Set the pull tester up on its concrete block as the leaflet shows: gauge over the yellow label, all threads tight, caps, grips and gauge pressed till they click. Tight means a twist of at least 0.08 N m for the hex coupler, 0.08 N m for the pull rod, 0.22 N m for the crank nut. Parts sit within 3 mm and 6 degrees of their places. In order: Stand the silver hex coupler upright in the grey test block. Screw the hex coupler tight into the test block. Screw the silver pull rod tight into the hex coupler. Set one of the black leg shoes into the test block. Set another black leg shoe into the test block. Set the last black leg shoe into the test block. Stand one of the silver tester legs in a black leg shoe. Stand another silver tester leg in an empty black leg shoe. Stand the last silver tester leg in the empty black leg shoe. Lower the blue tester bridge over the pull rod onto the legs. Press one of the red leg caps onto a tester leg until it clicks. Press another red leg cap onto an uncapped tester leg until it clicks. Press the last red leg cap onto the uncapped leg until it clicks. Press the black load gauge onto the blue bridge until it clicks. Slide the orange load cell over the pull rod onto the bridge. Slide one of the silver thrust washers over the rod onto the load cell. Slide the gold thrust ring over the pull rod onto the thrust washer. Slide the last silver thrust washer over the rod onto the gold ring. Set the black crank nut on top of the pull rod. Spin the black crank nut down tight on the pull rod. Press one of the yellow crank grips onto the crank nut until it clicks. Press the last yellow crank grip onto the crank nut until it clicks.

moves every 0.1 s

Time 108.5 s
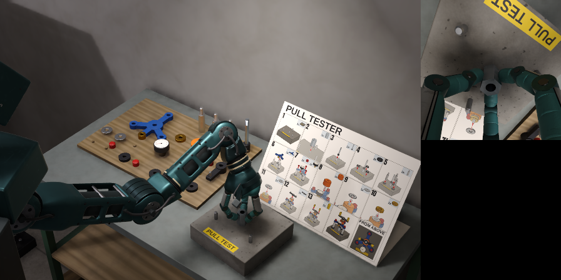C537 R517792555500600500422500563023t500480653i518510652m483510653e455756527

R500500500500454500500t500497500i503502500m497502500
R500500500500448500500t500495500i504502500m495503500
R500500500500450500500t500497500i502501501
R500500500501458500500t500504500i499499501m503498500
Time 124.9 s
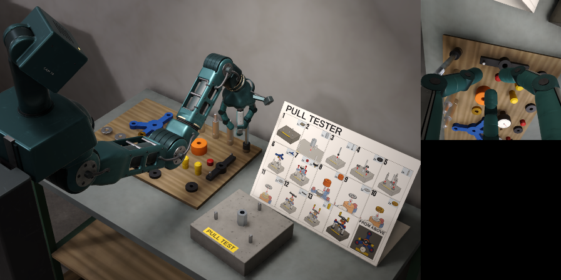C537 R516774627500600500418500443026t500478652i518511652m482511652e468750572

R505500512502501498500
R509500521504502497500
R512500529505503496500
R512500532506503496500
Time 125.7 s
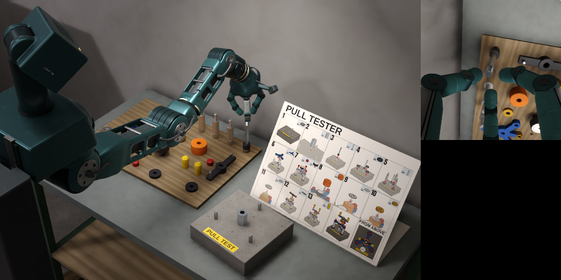C537 R524774646508599511415513449026t500478652i518511652m482511652e468737579

R501500504
hold
R500500500
R500501500
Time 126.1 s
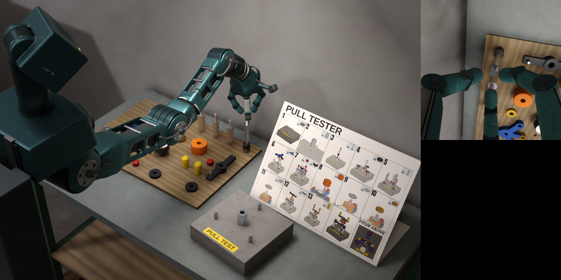C537 R524774647509599512415514449026t500478652i518511652m482511652e468736579

R500508500500498500500
R500517500500496500500
R500523499
R500526499500499500500
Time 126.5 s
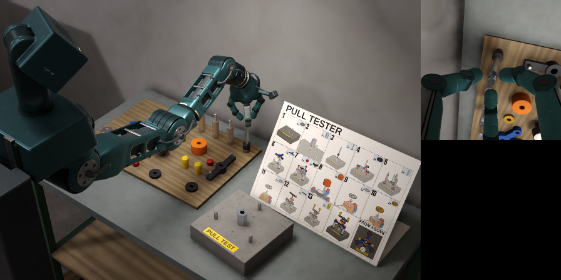C537 R524781647509599512417514446026t500478652i518511652m482511652e468739578

R500526500
R500526500
R499524500
R500520500
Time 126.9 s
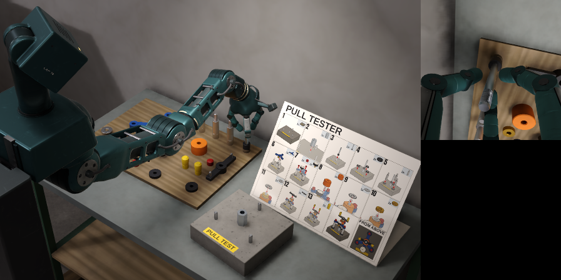C537 R524792647509599512417514446026t500478652i518511652m482511652e467743577

R500512500
hold
hold
Rt500502500i498499500m502499500
Rt500505500i496498500m503498500
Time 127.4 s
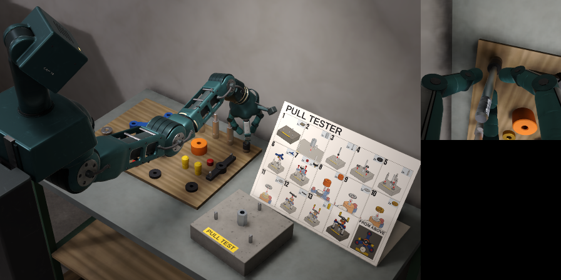C537 R524794647509599512417514446026t500479652i518510652m482511652e467744577

hold
Rt500505500i496498500m504498500
Rt500505500i496498500m504498500
Ri496498500
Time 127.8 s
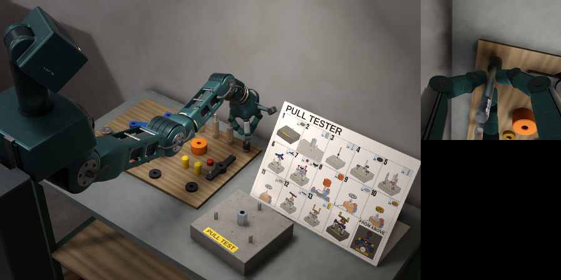C537 R524794647509599512417514446014t500486652i513508652m486508652e467744577

Rt500505500i496498500m504498500
Rt500505500i496498500m504498500
Rt500499500i499500500m504498500
Rt500504498i495497497m504497498
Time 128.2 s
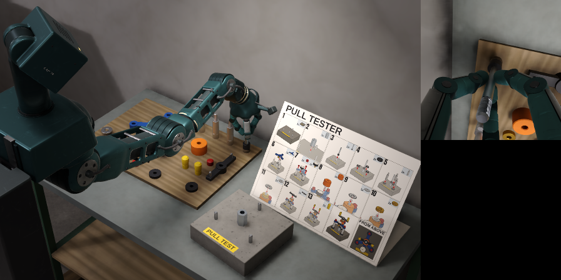C537 R524794647509599512417514446010t500487653i512507653m489506653e467744577

Rt500513492i484491489m515491490
Rt500519490i479488485m520489486
hold
Rt500516491i480488487
hold
Rt500516491
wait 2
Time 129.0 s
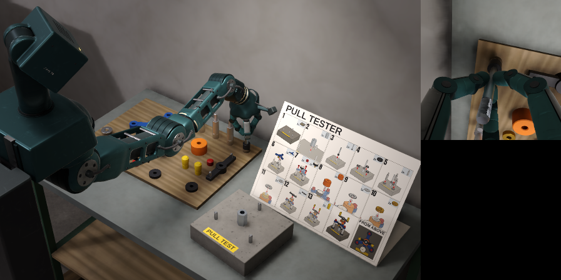C537 R524794647509599512417514446006t500489652i510506652m490506652e467744577

hold
hold
R500499501
hold
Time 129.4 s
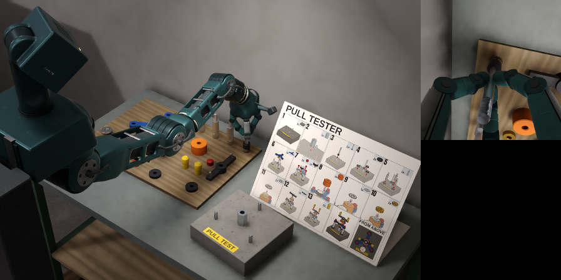C537 R524794647509599512417514446006t500489652i510506652m490506652e467744577

hold
hold
R500491500
R500482499
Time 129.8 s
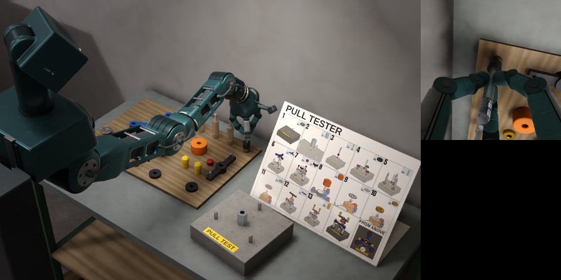C537 R524793647509599512417514446006t500489652i510506652m490506652e467743577

R500474499
R500470499
R500464496500501500500t500518490i478486485m521488485
R500465489499502501500t500520488i476485482m523486482
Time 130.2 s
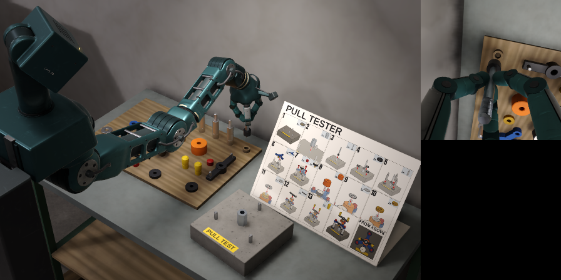C537 R524779646509599512416514447006t500489652i510506652m490506652e467741577

R499479472498506502500t500522486i474483479m526485479
R499493455497510503500i474484479
R498503446497512504500i474483479m525485480
R496504445496512504500i474483479
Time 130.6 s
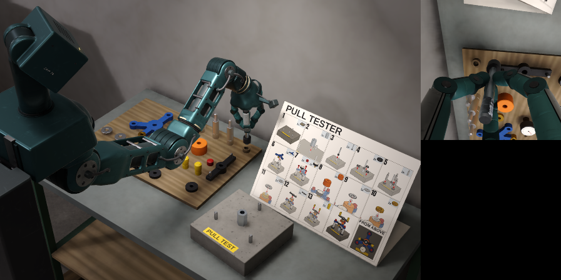C537 R523776628506599508409509459005t500489652i510506652m491505651e468751572

R494504445496512504500i474483479
R492504447496512504500i474483479
R491504451496512504500i474483479
R491504455496511504500i474483479
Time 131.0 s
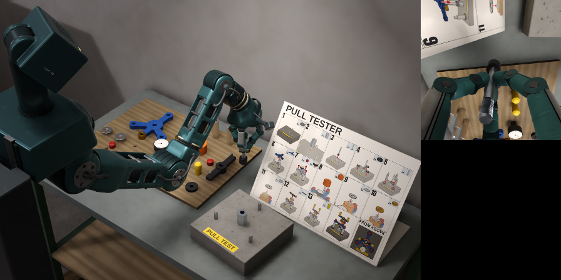C537 R520777606502600503403503475005t500490652i510506652m491505651e468762563

R492503466497509503500i474483479
R494502477497506502500i474483479
R496501489i474483479
Ri474483479
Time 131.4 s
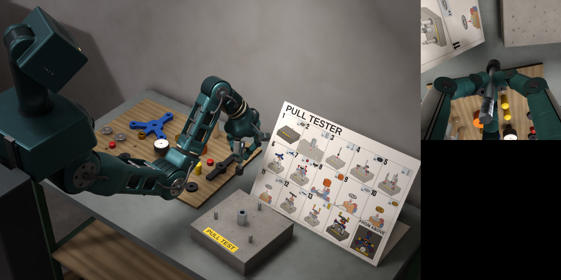C537 R518778598500600500402500481005t500490652i510506652m491505651e467766560

R500500500i474483479
Ri474483479
Ri474483479
Ri474483479
R500498500i474483479
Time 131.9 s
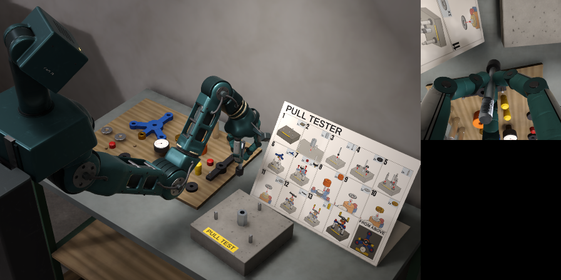C537 R518778598500600500402500481005t500490652i510506652m491505651e467766560

R500494500i474483479e500494500
R500488500i474483479e500488500
R500482499i474483479e500482500
R499477499i474483479e501479500
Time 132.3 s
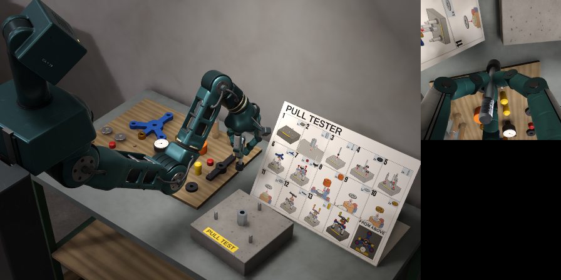C537 R518772598500600500402500481005t500490652i510506652m491505651e468761560

R499471500i474483479e502475502
R500474500i474483479e502476501
R500477500i474482479e501478500
R500480500i474482479e500480499
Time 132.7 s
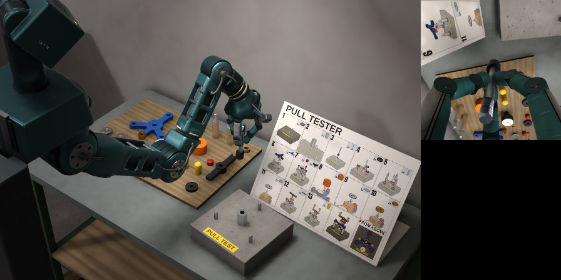C537 R518763598500600500402500481005t500490652i510506652m491505651e468751560

R500478500i474482479e500479500
R500479500i474482479e500479500
R500479500i474482479e500479500
R499479500i474482479e500479500
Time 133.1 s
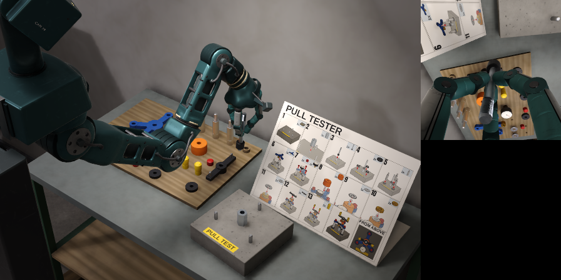C537 R518753598500600500402500481005t500490652i510506652m491505651e468743560

R499478500i474482479e500479500
R500478500i474482479m525485480e500479500
R500479499i474482479e500479499
R500478499i474482479e500478499
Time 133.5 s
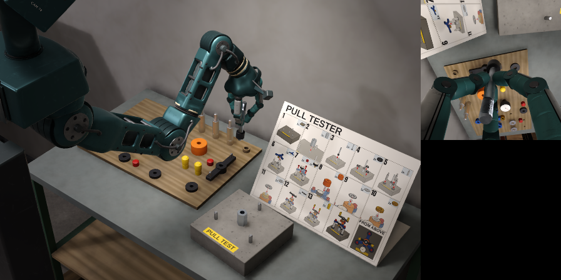C537 R518745598500600500402500481005t500490652i510506652m491505651e468734560

R500478500i474482479e500478499
R500477500i474482479m525485480e500478500
R500480500i475482479m525485480e500480499
R500485500i475482479m525485480e498482498
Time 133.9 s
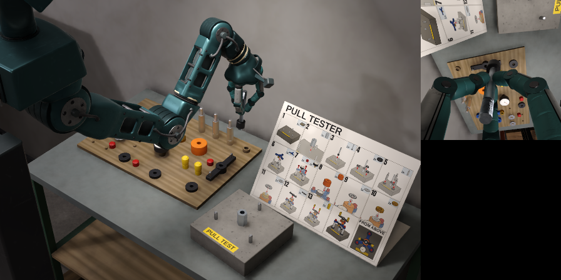C537 R518736598500600500402500481005t500490652i510506652m491505651e468725560

R500491500i475482479m525485480
Ri475482479
Rt501522486i475482479
Rt501522486i475482479m525485480
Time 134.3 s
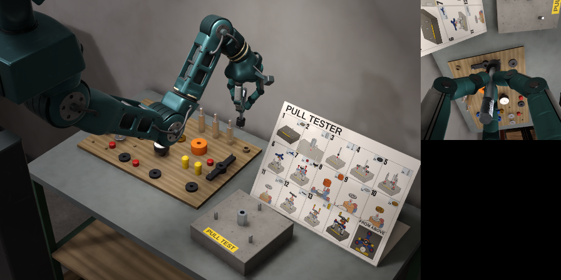C537 R518734598500600500402500481005t500490652i510506652m491505651e468722560

Rt501522486i475482479m525485480
R499499500t501522486i475482479m525485480
Rt501522486i475482479m525485480 B497500503
Rt501522486i475482479m525485480 B485500514
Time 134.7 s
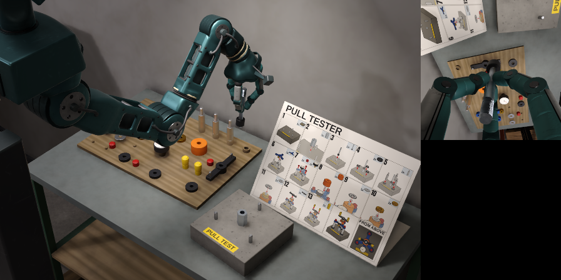C537 R517735598500600500402500481005t500490652i510506652m491505651e467722560

Rt501522486i475481479m525485480 B469499528
Rt501522486i475481479m525485480 B456498541
R493494495t501522486i475481479m525485480 B450498545
Rt501522486i475481479m525485480 B453498541
